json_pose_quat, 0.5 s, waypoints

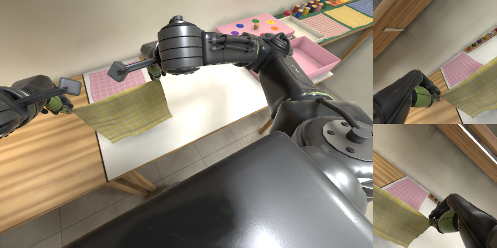R 425 -106 257, 23 1 -97, 97 0 23, 0, tips 14 41 125, 22 50 126, 4 49 125, -13 47 122, -28 49 110. L 424 138 257, 22 1 -97, -97 0 -22, 0, tips 13 -41 125, 21 -52 126, 4 -46 125, -13 -47 122, -28 -49 110. Base. Head -27 60. Camera 81 -30 569, 44 -23 -87, -46 -89 0
{"right": {"position": [0.425, -0.106, 0.257], "rotation": [0.079, 0.701, 0.703, 0.087], "gripper": 0.000, "thumb": [0.014, 0.041, 0.125], "index": [0.022, 0.050, 0.126], "middle": [0.004, 0.049, 0.125], "ring": [-0.013, 0.047, 0.122], "little": [-0.028, 0.049, 0.110]}, "left": {"position": [0.424, 0.138, 0.257], "rotation": [0.083, -0.704, 0.701, -0.076], "gripper": 0.000, "thumb": [0.013, -0.041, 0.125], "index": [0.021, -0.052, 0.126], "middle": [0.004, -0.046, 0.125], "ring": [-0.013, -0.047, 0.122], "little": [-0.028, -0.049, 0.110]}, "base": [0.000, 0.000, 0.000], "head": [-0.479, 1.052]}

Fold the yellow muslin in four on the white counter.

{"right": {"position": [0.424, -0.107, 0.282], "rotation": [0.084, 0.701, 0.702, 0.093], "thumb": [0.017, 0.060, 0.117], "index": [0.020, 0.039, 0.121], "middle": [0.005, 0.045, 0.122]}, "left": {"position": [0.424, 0.137, 0.282], "rotation": [0.089, -0.704, 0.700, -0.082], "thumb": [0.017, -0.062, 0.118], "index": [0.020, -0.039, 0.121], "middle": [0.005, -0.043, 0.123], "little": [-0.028, -0.050, 0.110]}}
